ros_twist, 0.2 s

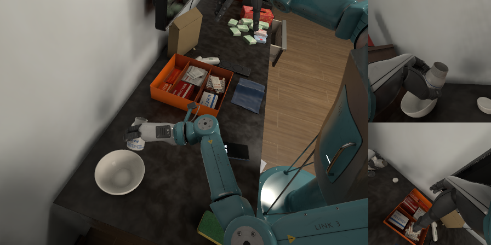R 530 -202 410, 0 0 -100, 100 0 0, 96, tips 15 -12 123, 21 106 124, 4 106 125. L 712 119 146, 62 -12 -77, -68 -58 -45, 46, tips 15 -13 124, 21 -73 125, 4 -74 125. Camera 524 443 679, 10 -62 -77, -95 -30 12

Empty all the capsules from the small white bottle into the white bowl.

right_twist: {linear: {x: 0.000, y: 0.000, z: 0.000}, angular: {x: 0.00, y: 0.00, z: 0.00}}
right_gripper: {position: 0.096}
right_thumb: {thumb_x: 0.000, thumb_y: 0.000, thumb_z: 0.000}
right_index: {index_x: 0.000, index_y: 0.000, index_z: 0.000}
right_middle: {middle_x: 0.000, middle_y: 0.000, middle_z: 0.000}
left_twist: {linear: {x: -0.012, y: 0.177, z: -0.009}, angular: {x: 0.57, y: 0.16, z: 0.42}}
left_gripper: {position: 0.031}
left_thumb: {thumb_x: 0.000, thumb_y: 0.000, thumb_z: 0.000}
left_index: {index_x: 0.000, index_y: 0.000, index_z: 0.000}
left_middle: {middle_x: 0.000, middle_y: 0.000, middle_z: 0.000}
